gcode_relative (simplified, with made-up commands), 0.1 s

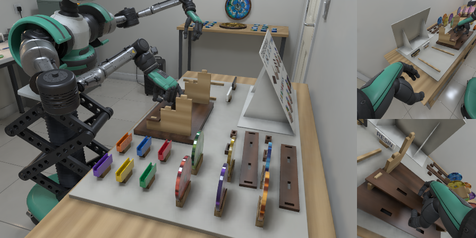R 492 -148 64, -1 -2 -100, 99 -16 -1, 25, tips 17 19 107, 17 74 107, 7 45 63, -10 42 56, -22 42 51. L 500 430 189, -22 -31 -92, -82 57 0, 40, tips 15 -19 125, 23 -74 125, 6 -74 125, -10 -40 66, -22 -39 59. Base. Camera 670 -1085 501, -13 88 -46, 99 15 1

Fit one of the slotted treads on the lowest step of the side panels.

T1 G91 G1 X-0.4 Y-0.1 Z-0.8 A0.0 B0.0 C0.0 S9.4
T2 G91 G1 X0.0 Y0.0 Z0.0 A0.0 B0.0 C0.0 S40.2
